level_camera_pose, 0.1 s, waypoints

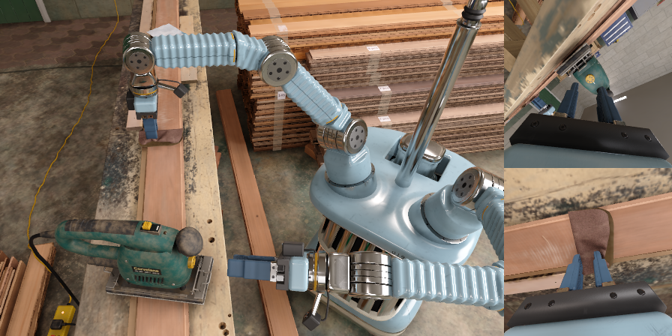R -273 645 761, -7 100 -1, 15 0 -99, 23. L -32 592 333, -99 9 14, -16 -76 -63, 36. Camera 1438, -1 72 69, 100 1 0
R432661440493600499515500401023 L492648333401509514484424437036

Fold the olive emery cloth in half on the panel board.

R432662439493600499515501401024
